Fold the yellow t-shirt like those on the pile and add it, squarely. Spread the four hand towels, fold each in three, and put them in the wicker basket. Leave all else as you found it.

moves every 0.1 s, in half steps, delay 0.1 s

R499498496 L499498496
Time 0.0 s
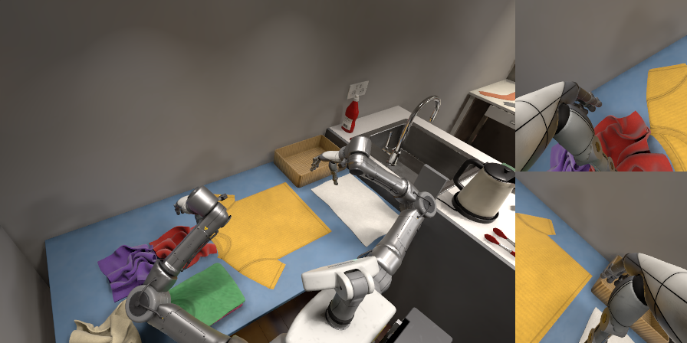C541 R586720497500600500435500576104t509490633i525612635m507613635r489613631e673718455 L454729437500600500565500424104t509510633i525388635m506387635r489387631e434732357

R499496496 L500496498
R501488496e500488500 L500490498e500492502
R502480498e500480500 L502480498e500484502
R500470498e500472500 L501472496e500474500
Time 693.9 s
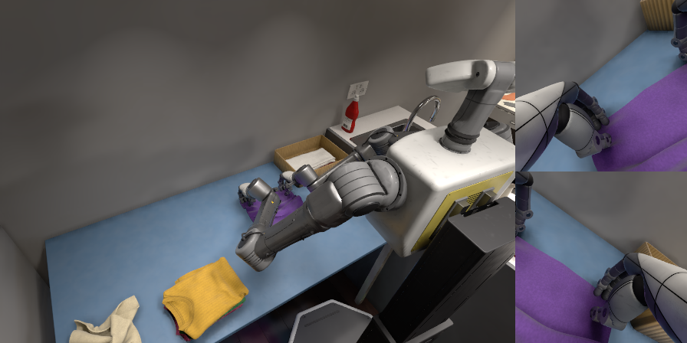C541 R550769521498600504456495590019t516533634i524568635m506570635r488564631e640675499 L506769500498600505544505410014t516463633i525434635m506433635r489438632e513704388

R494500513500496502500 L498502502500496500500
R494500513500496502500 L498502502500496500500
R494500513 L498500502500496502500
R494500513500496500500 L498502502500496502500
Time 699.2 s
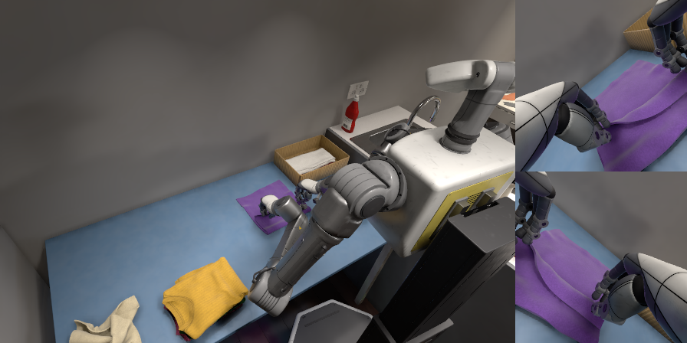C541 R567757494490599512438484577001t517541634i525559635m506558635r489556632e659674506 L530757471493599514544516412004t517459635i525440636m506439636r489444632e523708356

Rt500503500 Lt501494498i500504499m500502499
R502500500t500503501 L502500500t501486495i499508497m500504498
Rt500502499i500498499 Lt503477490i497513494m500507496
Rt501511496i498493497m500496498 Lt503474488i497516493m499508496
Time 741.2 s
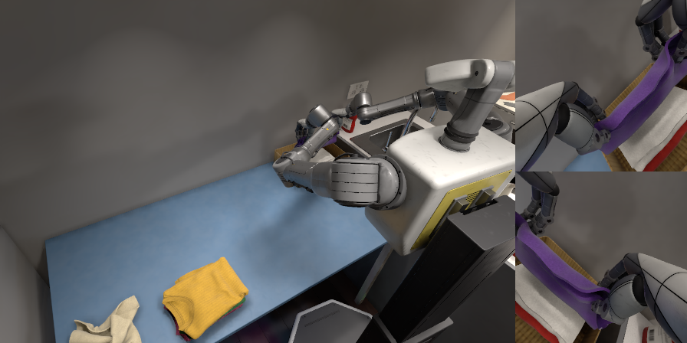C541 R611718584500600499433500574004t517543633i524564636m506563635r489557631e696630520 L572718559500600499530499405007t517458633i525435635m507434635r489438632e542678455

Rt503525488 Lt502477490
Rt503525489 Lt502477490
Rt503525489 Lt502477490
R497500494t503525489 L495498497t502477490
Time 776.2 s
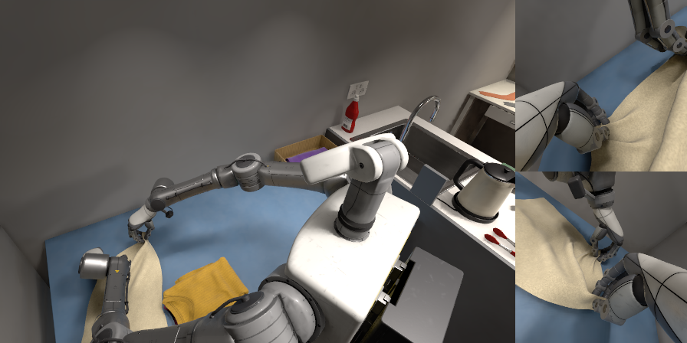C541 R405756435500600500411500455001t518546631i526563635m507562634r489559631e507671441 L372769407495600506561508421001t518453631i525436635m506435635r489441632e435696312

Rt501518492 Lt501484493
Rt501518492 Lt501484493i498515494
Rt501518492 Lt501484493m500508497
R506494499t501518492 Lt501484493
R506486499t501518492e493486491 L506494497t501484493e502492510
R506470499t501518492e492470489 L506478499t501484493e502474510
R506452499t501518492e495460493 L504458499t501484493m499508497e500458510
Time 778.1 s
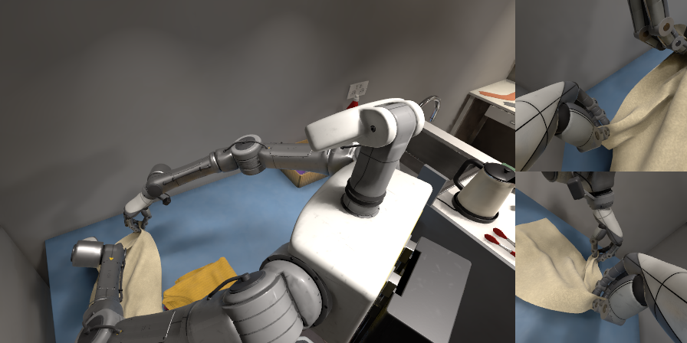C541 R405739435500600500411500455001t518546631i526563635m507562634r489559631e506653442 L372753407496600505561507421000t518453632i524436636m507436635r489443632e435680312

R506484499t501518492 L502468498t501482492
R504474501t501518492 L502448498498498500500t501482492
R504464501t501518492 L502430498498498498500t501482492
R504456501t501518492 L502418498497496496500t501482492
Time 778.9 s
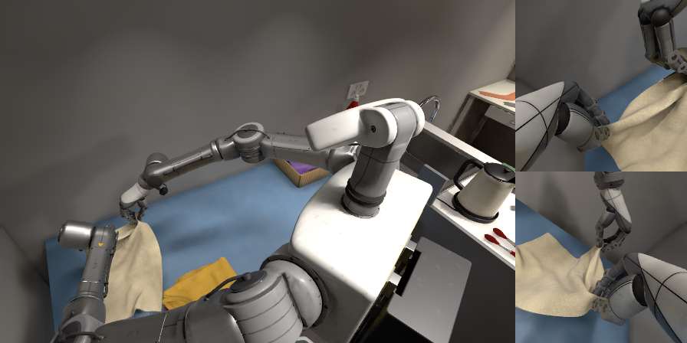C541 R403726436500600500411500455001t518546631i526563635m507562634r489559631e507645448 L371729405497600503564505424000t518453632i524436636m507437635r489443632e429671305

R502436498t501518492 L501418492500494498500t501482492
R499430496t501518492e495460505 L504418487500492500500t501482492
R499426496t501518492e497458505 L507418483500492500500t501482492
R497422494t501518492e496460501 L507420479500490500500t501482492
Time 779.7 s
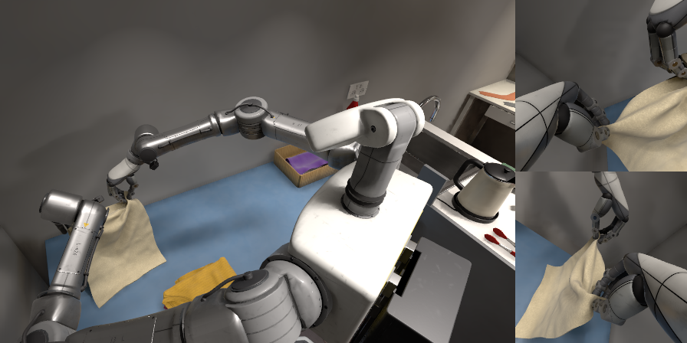C541 R400697434500600500411500454001t518546631i526563635m507562634r489559631e508626453 L372696399497600503574504433000t518453632i524436636m507437635r489443632e422656296

R497420496t501518492 L509420482500488500500t501482492
R499420494t501518492 L509418482500488500500t501482492
R499418494t501518492e490460485 L510418484498486498500t501482492
R499426494t501518492 L508426487498486498500t501482492
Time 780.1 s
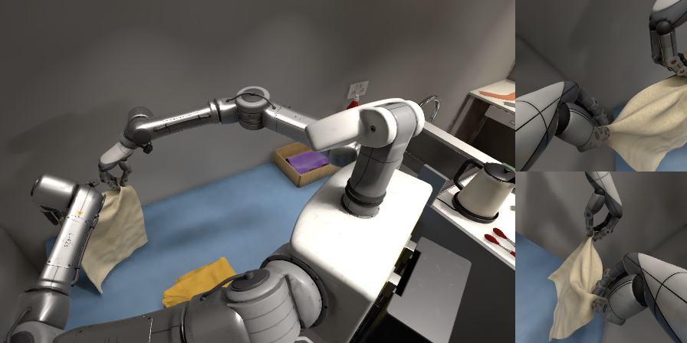C541 R399680433500600500411500454001t518546631i526563635m507562634r489559631e508618454 L373680395497600503580505440000t518453632i524436636m507437635r489443632e420650293

R499440496t501518492 L507442491500490500500t501482492
R502462498t501518492 L507460495500494500500t501482492
R502480500t501518492 Lt501482492
Rt501518492 Lt501482492
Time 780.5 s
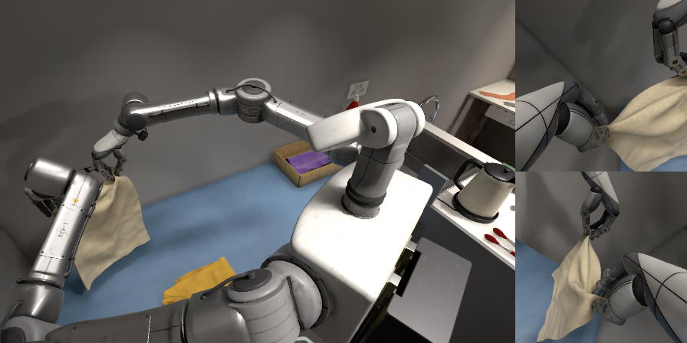C541 R398670433500600500411500454001t518546631i526563635m507562634r489559631e507611452 L374669393497600503584504446000t518453632i524436636m507437635r489443632e419644294

Rt501518492 L502498500t501482492
Rt501518492 Lt501482492
Rt501518492 Lt501482492
Rt501518492 Lt501482492 B500496496
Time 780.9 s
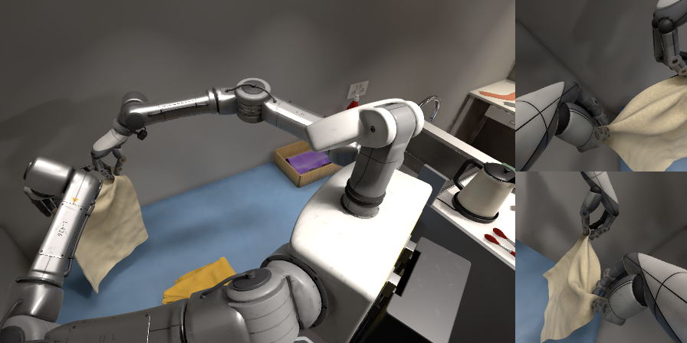C541 R397670433500600500411500454001t518546631i526563635m507562634r489559631e507611452 L374669393497600502584504446000t518453632i524436636m507437635r489443632e419644294

Rt501518492 Lt501482492 B500488488
Rt501518492 Lt501482492 B499476479
Rt501518492 Lt501482492 B498465469
Rt501518492 Lt501482492 B497454459
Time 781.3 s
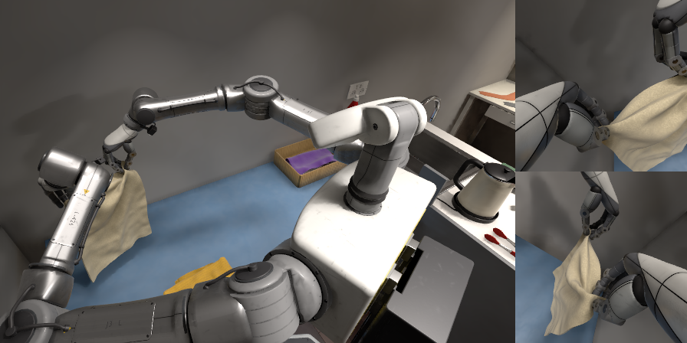C541 R405670444501600500409501458001t518546631i526563635m507562634r489559631e514610458 L380670405498600503581504442000t518453632i524436636m507437635r489443632e421644303

Rt501518492 Lt501482492 B496446451
Rt501518492 Lt501482492 B496439446
Rt501518492 Lt501482492 B495435442
Rt501518492 Lt501482492m499508497 B495433440
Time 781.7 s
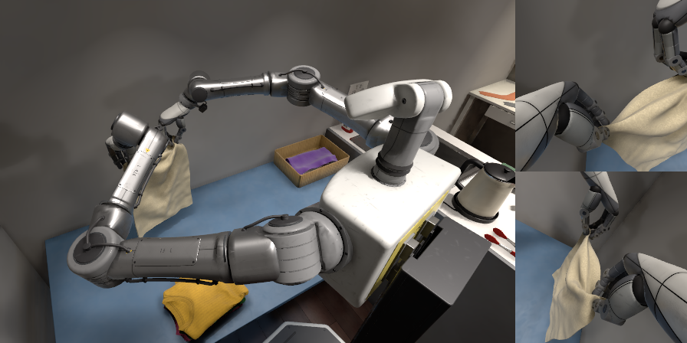C541 R441670485500600500404500472001t518546631i526563635m507563634r489559631e547610480 L410669450498600503572504431000t518453632i524436636m507437635r489443632e433644339

Rt501518492 Lt501482492 B494432439
R505496495t501518492 Lt501482492 B495434440
Rt501518492 Lt501482492 B495438443
Rt501518492 Lt501481491 B496444449
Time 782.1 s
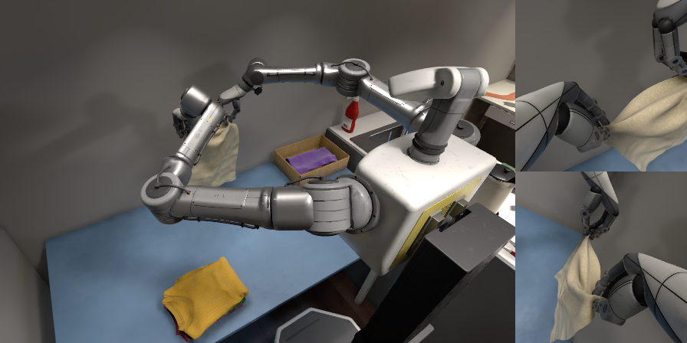C541 R488670524500600499401500489001t518546631i526563635m507563634r489559631e592610501 L452669495498600503559504419000t518453632i524436636m506438635r489443632e455644381

R501498494502500500500t501518492 Lt501481491 B497451456
Rt501518492 Lt501482491 B498461465
Rt501518492 Lt501482492 B498472474
Rt501518492m499493497 Lt501482492 B499484485
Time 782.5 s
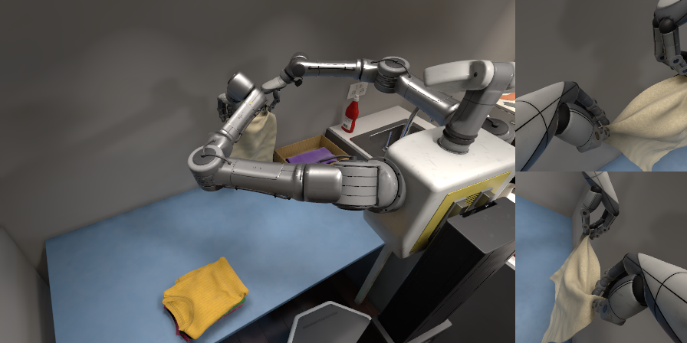C541 R526670546499600500400499501001t518546631i526563635m507563634r489559631e628610511 L486669522498600503549504413000t518453632i524436636m506438635r489443632e476644411

R493498491t501518492 Lt501481492
Rt501518492 Lt501481492
Rt501518492 Lt501481491r500501500
Rt501518492 Lt501481491m500508496
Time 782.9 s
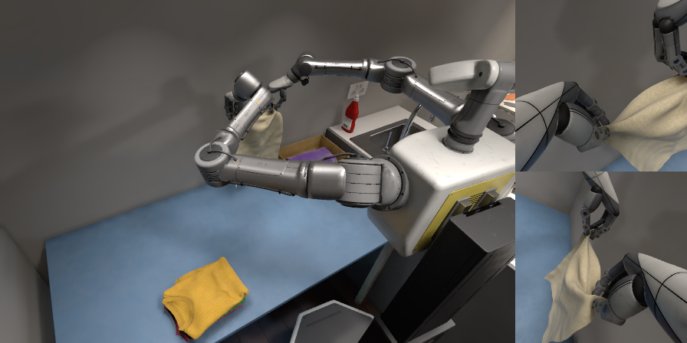C541 R529670548500600500400500503000t518546631i526563635m506562635r489559631e635611512 L489669524498600503547504412000t518453632i524436636m506438635r489443632e481644416

Rt501518492 Lt501481491
Rt501518492 Lt501481491
Rt501518492 Lt501481491
Rt501518492 Lt501481491
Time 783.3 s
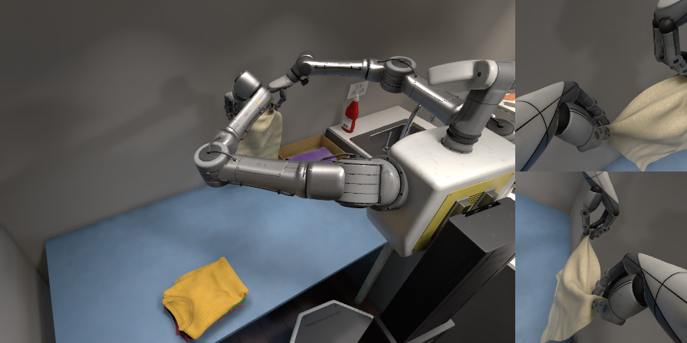C541 R530670549500600500400500503000t518546631i526563635m506562635r489559631e635610513 L490669525498600503547504412000t518453632i524436636m507438635r489444632e481644416

Rt501518492 Lt501481491
Rt501518492 Lt501481491
R506498497t501518492 Lt501481491
Rt501518492 Lt501481491
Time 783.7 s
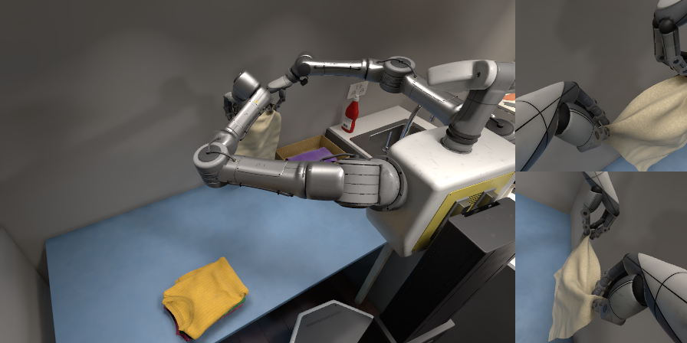C541 R529670548500600500400500503000t518546631i526563635m506562635r489559631e635610512 L489669524499600504547504412000t518453632i524436636m507438635r489444632e481644416

R506504497t501518492 L504504499t501481491
R503516495t501518492 L498518498t501481491
R499532494t501518492 L493536497500498500500t501481491
R499548494t501518492 L491552495500496500500t501481491
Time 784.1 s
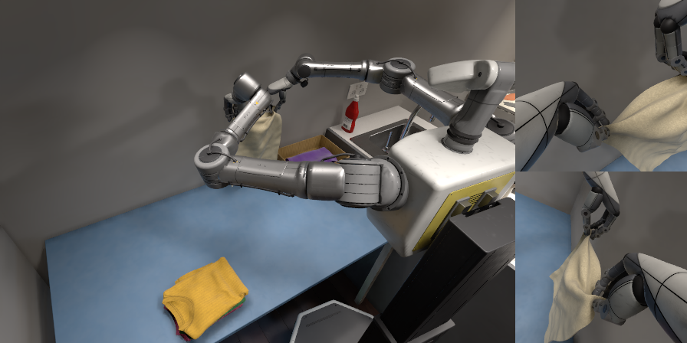C541 R530672548500600500400500503000t518546631i526563635m506562635r489559631e635612512 L489672524498600503547504412000t518453632i524436636m507438635r489444632e481645416

R503556491t501518492 L495558493t501481491
R508556485t501518492 L504558487t501481491
R516552475t501518492e511526504 L517552477t501481491
R527548463t501518492e522514513 L525548464t501481491
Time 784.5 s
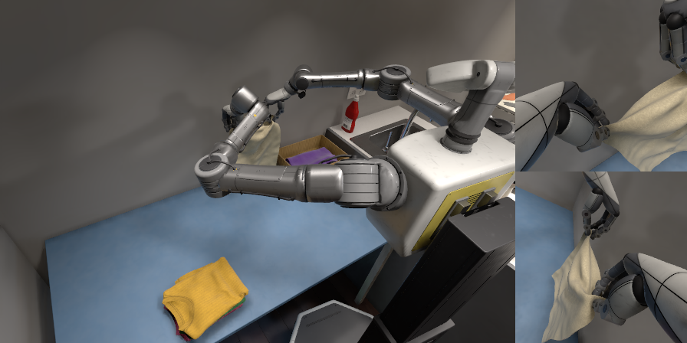C541 R529684546500600500400500503000t518546631i526563635m506562634r489559631e635618513 L488684523499600503549504413000t518453632i524436636m507438635r489444632e482651413

R531542453t501518492e530502511 L529542453t501481491
R534538448t501518492 L533540450t501481491
R532536448t501518492 L533538450t501481491
R533536450t501518492 L531538451498500500500t501481491
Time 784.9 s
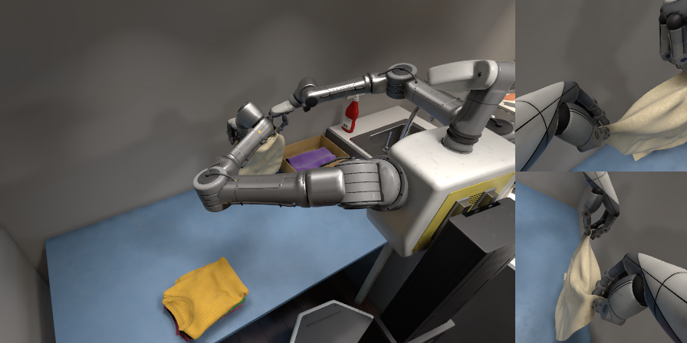C541 R535694537500600501400500503000t518546631i526563635m506562634r489559631e642618516 L494694513498600504549504413000t518453632i524436636m507438635r489444632e481657405

R533538452t501518492 L529538453t501481491
R533540452t501518492 L529538453t501481491e501518469
R531540451t501518492 L531540453t501481491e501518469
R531540453t501518492 L531540453t501481491
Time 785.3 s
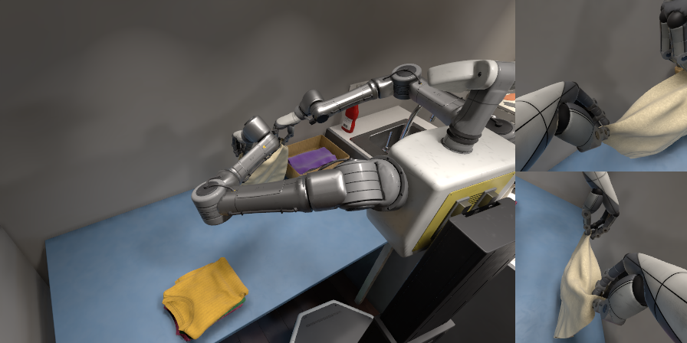C541 R541702527500600501400500503000t518546631i526563635m506562634r489559631e648619518 L499702504498600503549504413000t518453632i524436636m507438635r489444632e481662397

R531540453498502500500t501518492 L531540455t501481491
R531542453t501518492 L529540455t501481491
R531542453t501518492 L529542455t501481491
R531542455500502500500t501518492 L529542455t501481491
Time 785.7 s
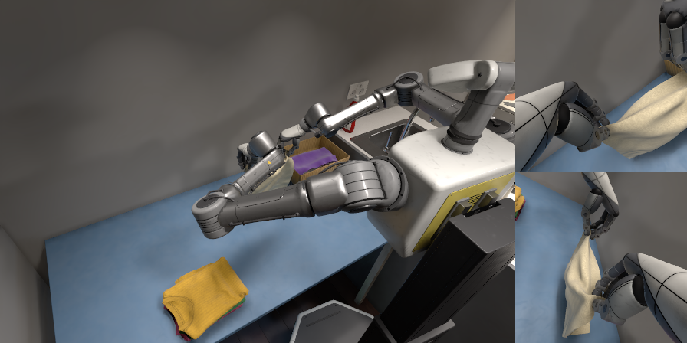C541 R547711518500600500400500504000t518546631i526563635m506562634r489559631e654627519 L505711494498600503549504413000t518453632i524436636m507438635r489444632e482667389

R529542455t501518492 L529542455t501481491
R529544455500502500500t501518492 L529542455t501481491
R529544453500502500500t501518492 L529542455t501481491
R529544453500502500500t501518492e519550493 L529542455t501481491e511520470
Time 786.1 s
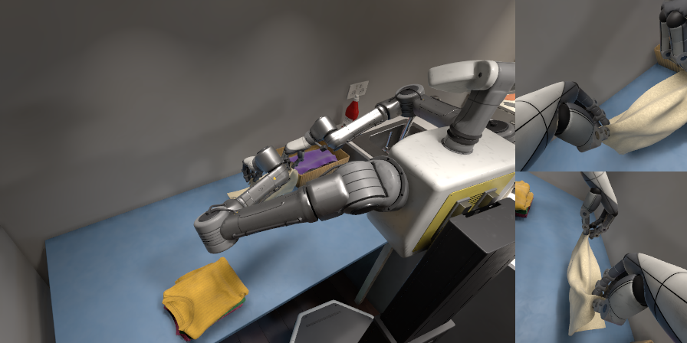C541 R553720508500600500400500505000t518546631i526563635m506562634r489559631e660638519 L511720485498600503549504413000t518453632i524436636m507438635r489444632e485672381

R529542455500504500500t501518492 L529544455t501481491e511518470
R529542455t501518492 L529544455t501481491
R529544455498502500500t501518492 L527542455t501481491
R529544455498502500500t501518492 L527542455t501481491
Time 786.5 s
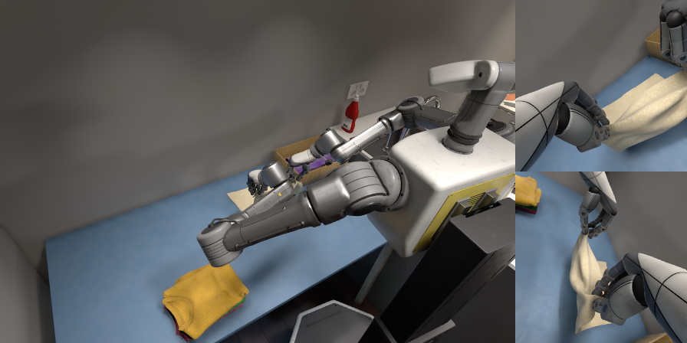C541 R558730499500600500400500507000t518546631i526563635m506562634r489559631e665650517 L517730475498600503549504413000t518453632i524436636m507438635r489444632e487677374

R530544457500502500500t501518492 L528544457t501481491
R527544455500502500500t501518492 L530544457t501481491
R528544457500504500500t501518492 L529544455t501481491
R528544457500504500500t501518492 L527544455t501481491
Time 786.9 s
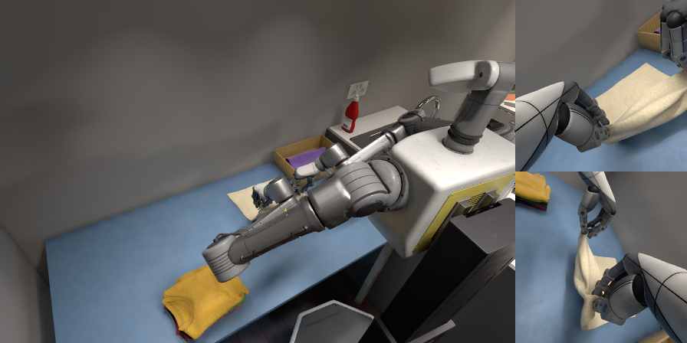C541 R564739490500600500400500509000t518546631i526563635m506562635r489559631e670662513 L522739466498600503549504413000t518453632i524436636m507438635r489444632e492682366

R529544455500504500500t501518492 L527544455t501481491e519516469
R529544455500504500500t501518492 L528544457t501481491e520516471
R528544457500504500500t501518492 L528544457t501481491e522516470
R528546457500504500500t501518492 L528546457t501481491
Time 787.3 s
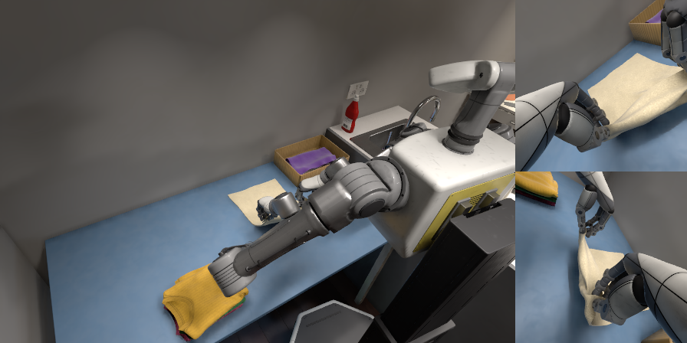C541 R570750480500600500401500512000t518546631i526563635m506562635r489559631e676676506 L528750456498600503549504413000t518453632i524436636m507438635r489444632e498687357

R526542461500504500500t501518492 L526542459t501481491
R521532468t501518492e513532478 L519532469t501481491
R515520479500502500500t501518492e506518487 L513520480t501481491
R507508491t501518492e503508493 L509508491t501481491
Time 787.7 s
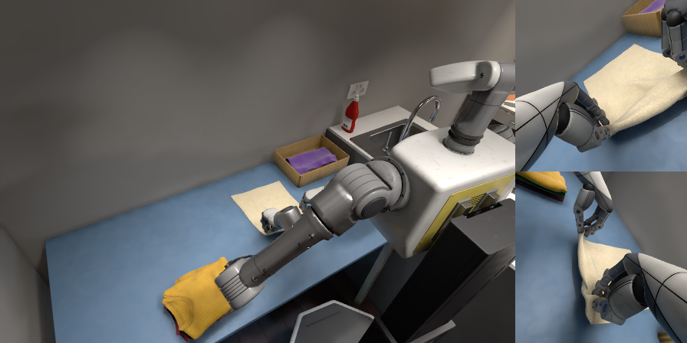C541 R574757473500600500401500514000t518546631i526563635m506562635r489559631e679683500 L532757450498600503549504413000t518453632i524436636m507438635r489444631e502690351

Rt501518492e500502498 Lt501481491
Rt501518492 Lt501481491
Rt501518492 Lt501481491
Rt501518492 Lt501481491
Rt501518492 Lt501481491
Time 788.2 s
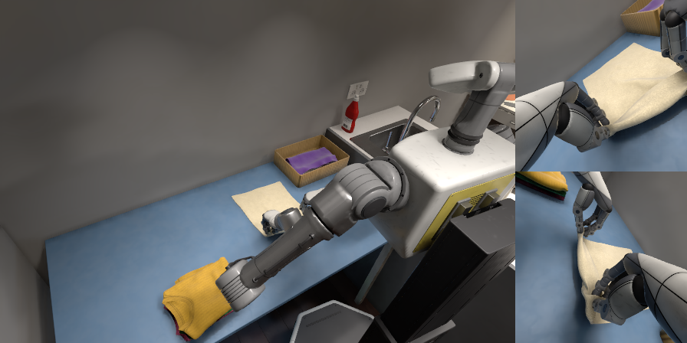C541 R574758473501600500401501515000t518546631i526563635m506562635r489559631e679683500 L532758449498600503549503413000t518453632i524436636m507438635r489444631e502690351

R500500500t501518492 Lt501481491
Rt501518492 Lt501481491
Rt501518492 Lt501481491
Rt501518492 Lt501481491
Rt501518492 Lt501481491
Rt501518492 Lt501481491
Rt501518492 Lt501481491
R504500497t501518492 L504500497t501481491
R506502497500502502500t501518492 L507504491t501481491
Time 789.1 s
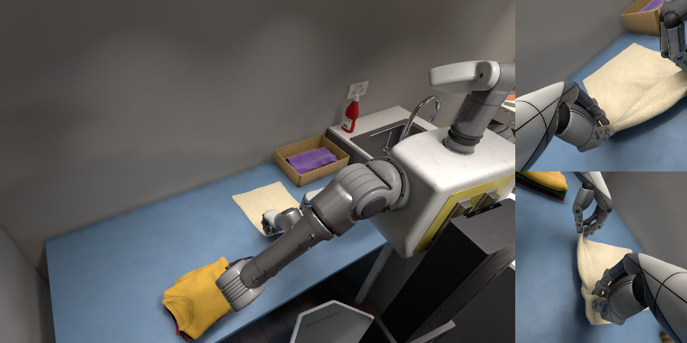C541 R574758473501600500401501515000t518546631i526563635m506562635r489559631e679683500 L532758449498600503549503413000t518453632i524436636m507438635r489444632e502690351

R507506495t501518492 L512508484502500502500t501481491
R509512491502504502500t501518492 L515512477504500501500t501481491
R510514486t501518492 L518514473507500503500t501481491
R512516486500504500500t501518492 L518516473507500503500t501481491
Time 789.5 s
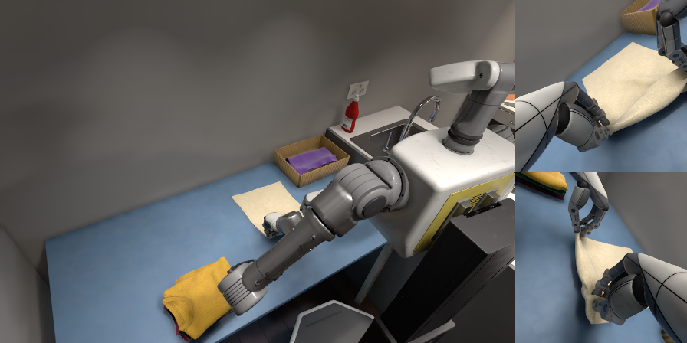C541 R575759472500600500401500516000t518546631i526563635m506562635r489559631e680686498 L534760447498600504549505413000t518453632i524436636m507438635r489444631e504691348

R512518488500506500500t501518492 L518518473507500503500t501481491e517506477
R510520486500506500500t501518492 L518520473507500505500t501481491e519506479
R508518487500506500500t501518492r500499500 L517518477507500505500t501481491
R508514489t501518492 L513514482507500503500t501481491
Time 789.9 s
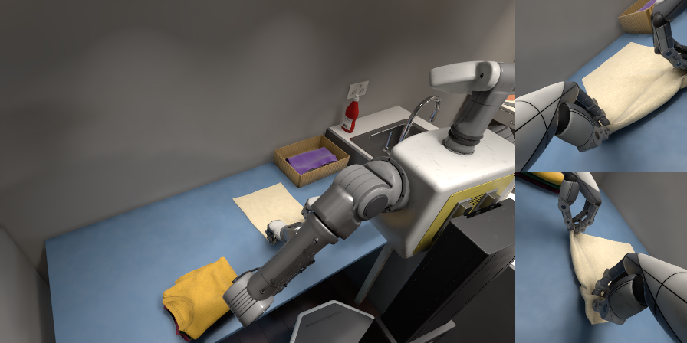C541 R577763470500600500402500520000t518547631i526563635m506562635r489559631e682690494 L537763442495599509549511413000t518453632i524436636m507438635r489444632e508692342

R507508493502504502500t501518492 L508510487t501481491
R505504495t501518492 L505504493t501481491
R504500497500500500500t501518492 Lt501481491
Rt501518492 Lt501481491
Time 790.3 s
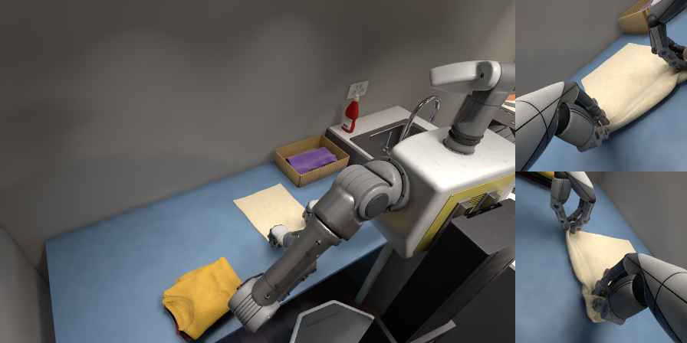C541 R578766468499600501403499522000t518547631i526563635m506563635r489558631e683693491 L539766439493599512548514414000t518453632i524436636m507438635r489444632e511693339

Rt501518492 Lt501481491
Rt501518492 Lt501481491
Rt501518492 Lt501481491
Rt501518492 L500498498t501481491
Rt501518492 L500500498t501481491
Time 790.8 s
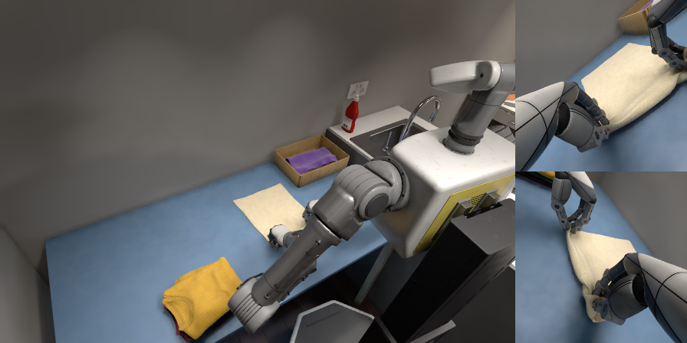C541 R578766468500600500402500522000t518547631i526563635m506563635r489558631e683692492 L539766439494599512548514414000t518453632i524436636m507438635r489444632e511693339

Rt501518492 Lt501481491
Rt501518492 Lt501481491
Rt501518492 Lt501481491
Rt501518492 Lt501483493i499517494m499507497
Rt501518492 Lt501486494i499516495
Rt501518492 L504498497t501487495i498515495m499506497
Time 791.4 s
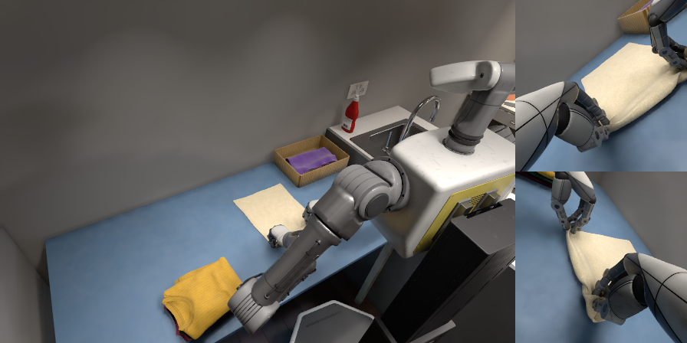C541 R578766468500600500402500522000t518547631i526563635m506563635r489558631e683692492 L539766439494599512548514414000t518453632i525436636m507438636r489444632e511693339

Rt501513495i497488496m500494498r500501500 Lt500491497i498511496m500505498r500498500
Rt499501500i498495499m500499500r500504500 L506496497t499500500i499506498m500502499r500496500
R504498497t498490502i499502500m500503500r500508500 L504496497498500498500t498510502i500498499m500497500r500491500
Rt498491502i499501500m500502500r500505500 L504496497t499508502i499501499m500500499r500495500
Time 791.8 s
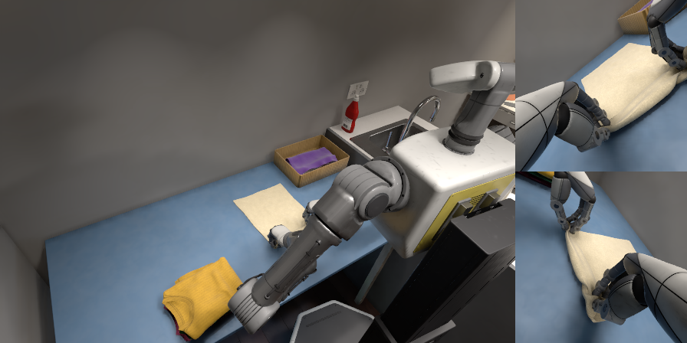C541 R578766468500600500402500522002t518545632i526563636m506563635r489561631e683692492 L539766439494599512548513414001t518455633i526437636m506438636r489441631e511693339

Rt498487502i499505500m500505500r500506500e495494507 L504496497496500499500t498510502i499496500m500496500r500494500
R502498498500500498500t499493501i500502500m500502500r500502500 Lt499504500i500498500m500499500r500498500
Rt499495500i500504500m500504500r500505500 L504496497496500499500t499505500i500495500m500496500r500495500
R502496498498502498500t500499500i500501500m500501500r500502500 L504494497495500497500t500500499i500499500m500499500r500499500
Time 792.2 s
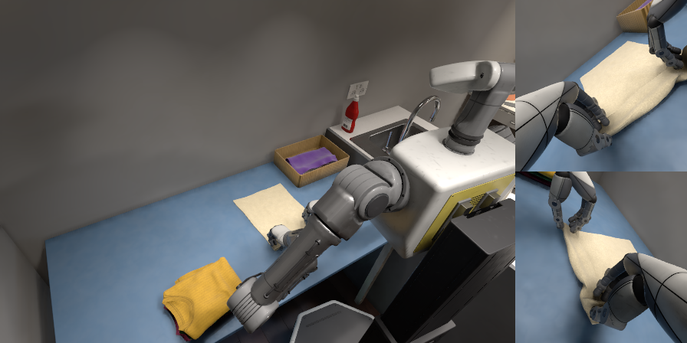C541 R578766468501600500402500522018t516532634i525567635m506567635r489568631e682691493 L540765438495600509549510413014t516465634i525435635m506435635r489434631e510692340

R502494498t500497500i500505500m500504500r500505500 L502494498493500497500t500503500i500497500m500496500r500496500
R502492498500502498500t500499500i500502500m500502500r500501500 L502492498493500497500t500501500i500499500m500498500r500499500
R502488500500506498500t499496500i500505500m500505500r500504500 L502488500491500495500t499505500i500495500m500495500r500495500
R502482500499510496500t500499500i500501500m500502500r500501500 L502482502491500495500t500502500i500498500m500499500r500499500
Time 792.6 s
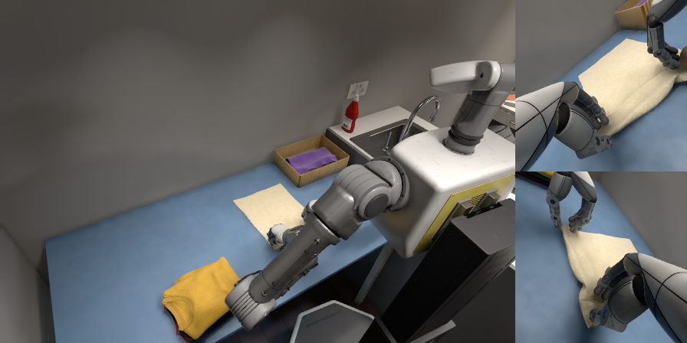C541 R578765467502600499403502524023t515531634i525570635m506570635r489571631e682691493 L540764438498600505549505413019t516467634i525432635m506431635r489431631e509692341

R502472500499518494500t499496500i500504500m500504500r500505500 L501474504489500496500t499504500i500496500m500496500r500496500
R502464500496526490500t500499500i500501500m500501500r500501500 L501466506487500494500t500501500i500499500m500499500r500499500
R500464500496532490500t499496500i500504500m500504500r500504500 L501466506487500494500t499505500i500495500m500495500r500495500e474488528
R500470502496534490500t499493500i500507500m500507500r500506500 L501470506489500494500t499507500i500493500m500493500r500493500e476488528
